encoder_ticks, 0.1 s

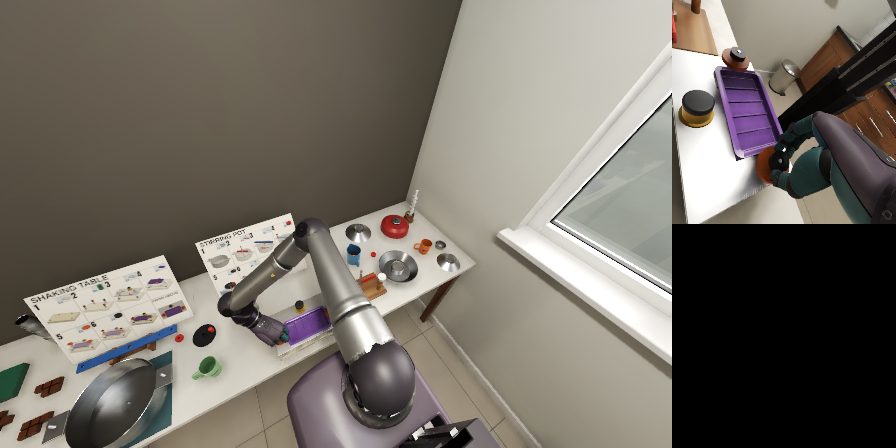R joints 3 87 53 88 117 -84 32, 373 170 115, 0 -3 -100, -74 -68 1, 21, tips 13 28 124, 24 64 125, 6 63 124, -10 43 56, -22 42 51. Torso joints 902. Base. Camera 16 119 990, 63 -32 -71, -46 -89 0
2077,3042,2646,3050,3384,1089,2412,21,13,28,124,24,64,125,6,63,124,-10,43,56,-22,42,51,902,0,0,2048

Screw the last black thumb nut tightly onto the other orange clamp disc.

2189,3063,2674,3038,3502,1180,2637,6,18,44,120,22,55,123,6,59,123,-10,43,56,-21,42,51,901,0,0,2048
